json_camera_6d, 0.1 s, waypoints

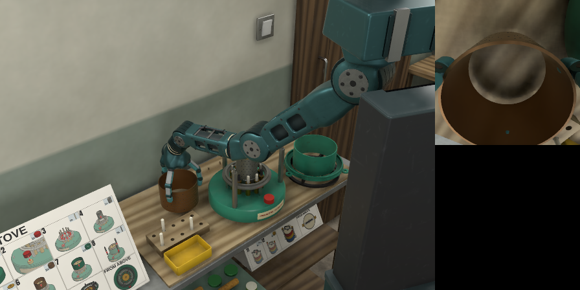R -133 136 1502, 4 84 54, 67 38 -64, 126, tips 0 -73 153, 61 35 152, -61 35 153. Base. Camera 1008, -3 -84 -54
{"arm": {"position": [-0.133, 0.136, 1.502], "rotation": [0.740, -0.383, 0.552, 0.671, 0.378, -0.638], "gripper": 0.126, "thumb": [0.000, -0.073, 0.153], "index": [0.061, 0.035, 0.152], "middle": [-0.061, 0.035, 0.153]}, "base": [0.000, 0.000, 0.000]}

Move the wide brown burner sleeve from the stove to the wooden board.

{"arm": {"position": [-0.132, 0.145, 1.509], "rotation": [0.735, -0.382, 0.561, 0.678, 0.383, -0.627], "gripper": 0.111, "thumb": [0.001, -0.065, 0.154], "index": [0.042, 0.025, 0.154], "middle": [-0.042, 0.029, 0.155]}, "base": [0.000, 0.000, -0.001]}
